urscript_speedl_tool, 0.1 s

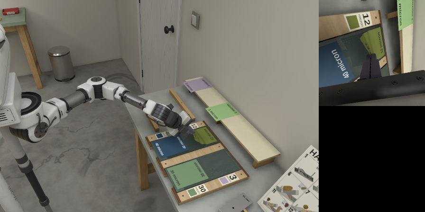R 155 831 870, 65 71 26, 66 -70 27, 0. Base. Camera 1732, 0 62 79, 100 -1 0

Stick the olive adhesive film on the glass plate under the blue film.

speedl(in_tool([0.001, -0.058, 0.022, 0.00, 0.00, 0.00]), a=5)
rq_move(254)
set_base([0.000, 0.000, 0.00])
